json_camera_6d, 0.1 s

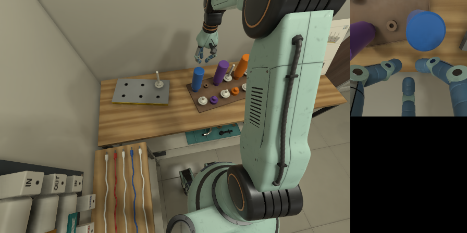R 138 -288 707, -1 44 90, -93 -33 15, 22, tips 0 -19 146, 16 9 146, -17 10 147. Base. Head -14 64. Camera 1507, 0 -44 -90
{"arm": {"position": [0.138, -0.288, 0.707], "rotation": [-0.359, 0.836, -0.414, -0.933, -0.326, 0.150], "gripper": 0.022, "thumb": [0.000, -0.019, 0.146], "index": [0.016, 0.009, 0.146], "middle": [-0.017, 0.010, 0.147]}, "base": [0.000, 0.000, 0.000], "head": [-0.251, 1.119]}

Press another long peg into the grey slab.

{"arm": {"position": [0.190, -0.295, 0.709], "rotation": [-0.310, 0.853, -0.419, -0.951, -0.278, 0.136], "gripper": 0.022, "thumb": [0.000, -0.020, 0.146], "index": [0.016, 0.009, 0.146], "middle": [-0.016, 0.009, 0.147]}, "base": [0.000, 0.000, 0.000], "head": [-0.251, 1.118]}
